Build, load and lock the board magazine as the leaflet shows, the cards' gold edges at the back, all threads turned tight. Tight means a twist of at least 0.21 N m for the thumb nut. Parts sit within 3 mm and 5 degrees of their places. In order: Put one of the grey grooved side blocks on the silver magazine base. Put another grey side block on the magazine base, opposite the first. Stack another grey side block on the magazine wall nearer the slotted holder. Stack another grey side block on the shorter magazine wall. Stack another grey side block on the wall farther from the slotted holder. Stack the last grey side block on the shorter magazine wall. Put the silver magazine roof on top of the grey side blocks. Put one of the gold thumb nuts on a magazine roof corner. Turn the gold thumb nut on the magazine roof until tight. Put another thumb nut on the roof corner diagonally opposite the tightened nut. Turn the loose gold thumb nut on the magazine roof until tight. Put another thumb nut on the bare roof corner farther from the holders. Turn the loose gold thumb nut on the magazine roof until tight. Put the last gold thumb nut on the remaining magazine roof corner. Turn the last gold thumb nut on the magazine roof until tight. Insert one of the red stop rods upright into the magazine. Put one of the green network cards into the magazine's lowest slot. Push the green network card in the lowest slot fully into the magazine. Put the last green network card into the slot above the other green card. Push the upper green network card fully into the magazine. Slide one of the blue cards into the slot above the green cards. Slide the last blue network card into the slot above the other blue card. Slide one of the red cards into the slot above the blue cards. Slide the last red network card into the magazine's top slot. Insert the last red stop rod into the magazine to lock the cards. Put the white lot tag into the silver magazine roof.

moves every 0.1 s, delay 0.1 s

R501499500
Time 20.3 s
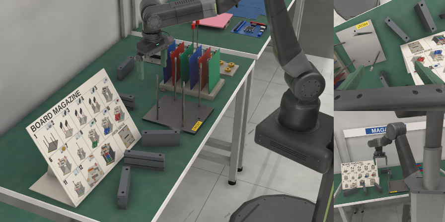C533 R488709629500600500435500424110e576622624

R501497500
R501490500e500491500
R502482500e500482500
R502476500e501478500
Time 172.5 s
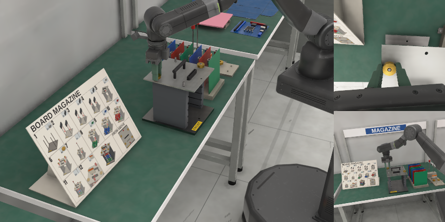C533 R492724646500600500532500595027e576628659

R502499500500547500500
R502499500500557500495
R502499500500558500500
R501499500500558500500
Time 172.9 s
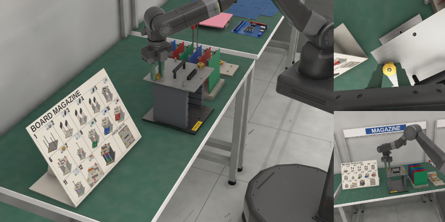C533 R492724646500600500586500552027e576628659

R501499500500559500500
R501499500500559500500
R501499499500559500500
R501499499500559501500
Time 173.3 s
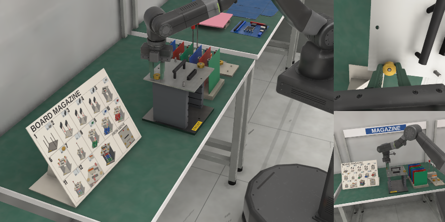C533 R492724646500600500594500466027e576629659

R501499500500559501500
R501499500500559500500
R501499500500559500500
R501499500500559501500
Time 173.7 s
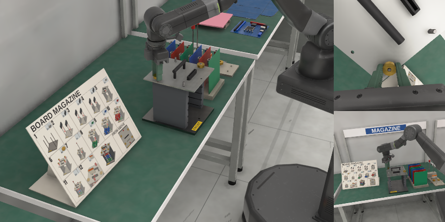C533 R492724646500600500531500405027e576629659

R501498500500559501500
R501498500500559501500
R501498500500558500500
R501498500500558500500
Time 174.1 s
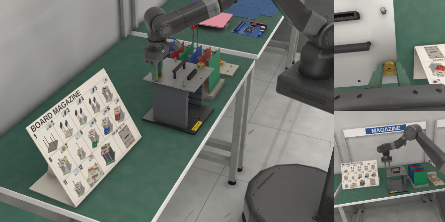C533 R492724646500600500445500417027e576628659

R501498500500559501500
R501498500500559501500
R501498500500559501500
R501498500500559501500
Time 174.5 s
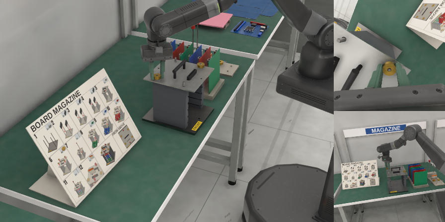C533 R492724645500600500400500491027e576628659

R501498501500555501500
R501498501500534501500
hold
R501498500500502500500
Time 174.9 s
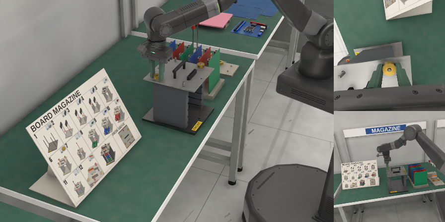C533 R492724646500600500415500552027e576628659

hold
hold
R501498500500499500510
R501498500500495500500
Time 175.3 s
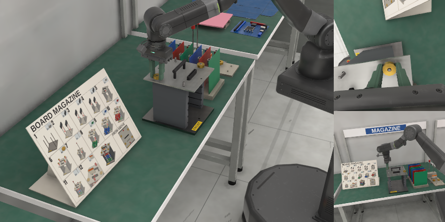C533 R492724646500600500415500553027e576629659

R501498500500476500500
R501498501500456500500
R501498501500446500500
R502499500500444500500
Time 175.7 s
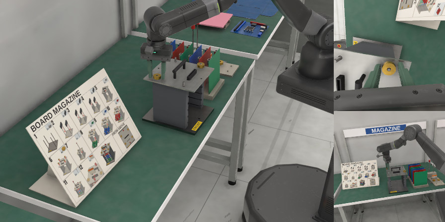C533 R491724646500600500400500509037e576628659

R502500500500444500500
R502500500500444500500
R502499500500444500500
R501499500500444500500
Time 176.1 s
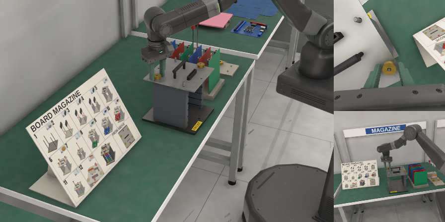C533 R492724646500600500428500431037e576628659

R501499501500444500500
R501499501500444500500
R502499500500444500500
R502499500500444500500
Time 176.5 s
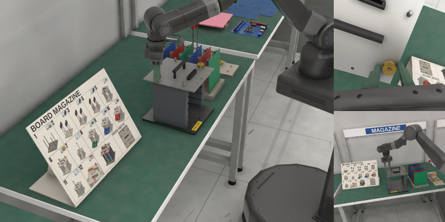C533 R492724646500600500506500400037e576628659

R501499500500444500500
R501499500500445500500
R501499500500445500500
R501499501500444501500
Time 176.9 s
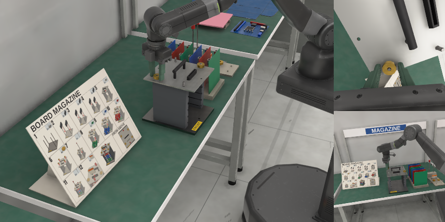C533 R492724645500600500579500438037e576628659

R501499501500444501500
R502499500500444500500
R502499500501444500500
R501499500500444500500
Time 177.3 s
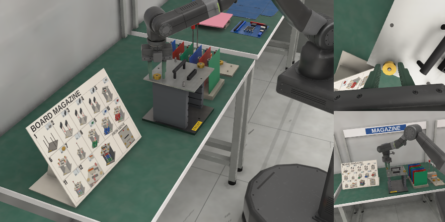C533 R492724646500600500598500519037e576628659

R501498500500444500500
R501499501500448501486
R502499500500468501500
R501499500500493500500
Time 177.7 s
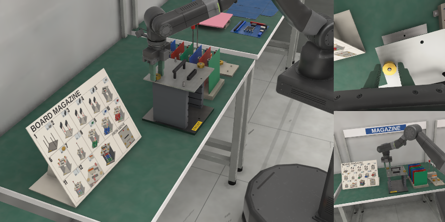C533 R492724646500600500556500583037e576628659

R501499500500523500500
R501499501500547500500
R502499500500557500500
R501499500500559500500
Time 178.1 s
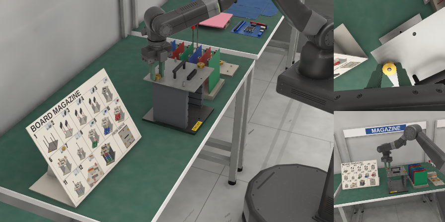C533 R492724646500600500586500551029e576628659

R501499500500559500500
R501499500500559500493
R501499500500559500504
R501499500500559501500
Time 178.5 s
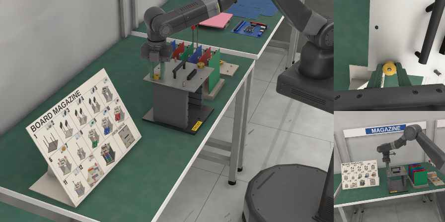C533 R492724646500600500593500464029e576628659

R501498500500559501500
R501498500500558500500
R501498500500558500500
R501498500500559501500
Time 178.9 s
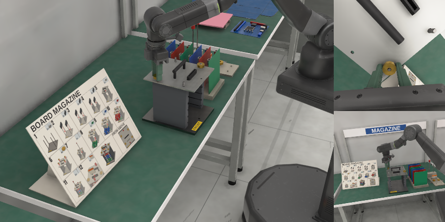C533 R492724646500600500530500405029e576629659

R501498500500559501500
R501498500500559501500
R501498500500559500500
R501498500500559500500
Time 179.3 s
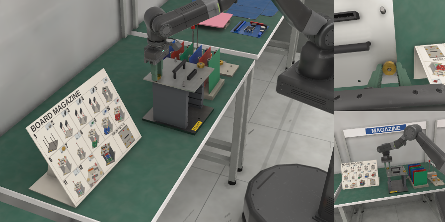C533 R492724646500600500444500417029e576628659

R501498500500559501500
R501498500500559501500
R501498500500559501500
R501498500499559501500
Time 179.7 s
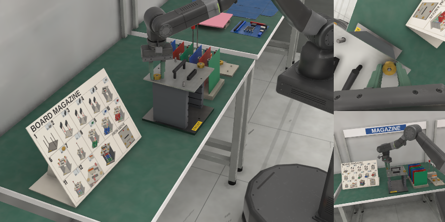C533 R492724646500600500400500493029e576628659

R501498500499558501500
R501498500500554500500
R501498500500534500500
R501498500500512500500
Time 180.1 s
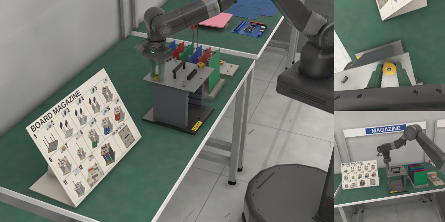C533 R492724646500600500426500568029e576628659

hold
hold
R501498500500500501510
R501498500500495501508
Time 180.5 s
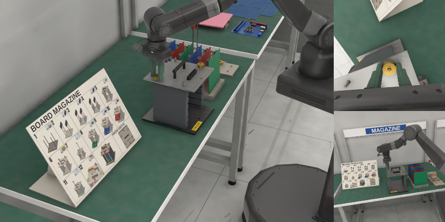C533 R492724646500600500430500571029e576629659

R501498500500475500500
R501498500500453500500
R502499500500443500500
R502499501500442500500
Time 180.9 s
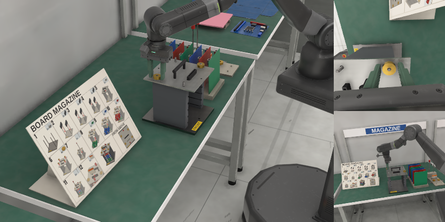C533 R491724645500600500405500530037e576628659

R502499501500441500500
R501500500500441500500
R501499500500441500500
R501499500500441500500
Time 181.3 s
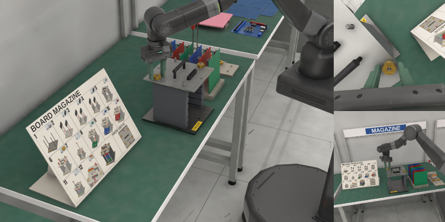C533 R492724645500600500417500444037e576628659

R502499501500442500500
R502499501500442500500
R501499500500441500500
R501499500500441500500
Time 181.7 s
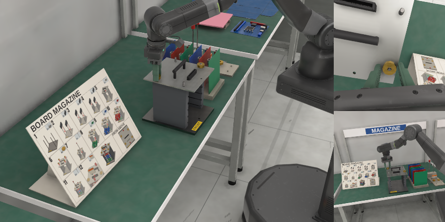C533 R492724646500600500492500400037e576628659

R501499500500441501500
R501499500500441501500
R502499500501441500500
R502499500501442500500
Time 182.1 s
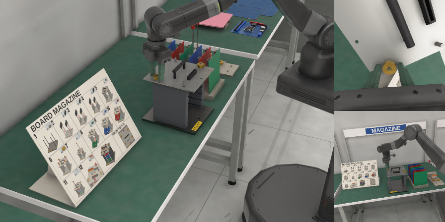C533 R492724646500600500574500432037e576628659

R501499500500442500500
R501499501500441500500
R501499501500441500500
R501499500500441500500
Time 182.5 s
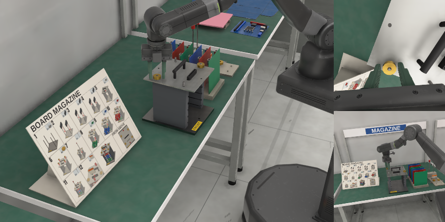C533 R492724646500600500599500515037e576628659

R501499500500441500500
R502499500500446500486
R502499500500467501500
R501499500500493501500
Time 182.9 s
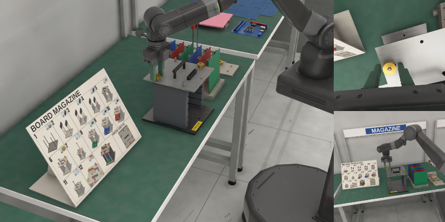C533 R492724646500600500556500583036e576629659

R501499500500523500500
R501499500500547500500
R501499500500557500493
R501499500500559500504
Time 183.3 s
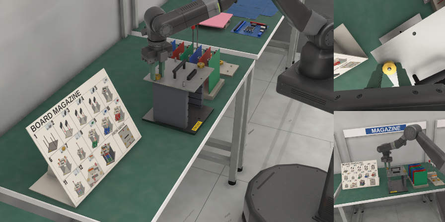C533 R492724646500600500586500551029e576628659

R501499500500559500500
R501499500500559500500
R501499500500559500500
R501499500500558500500
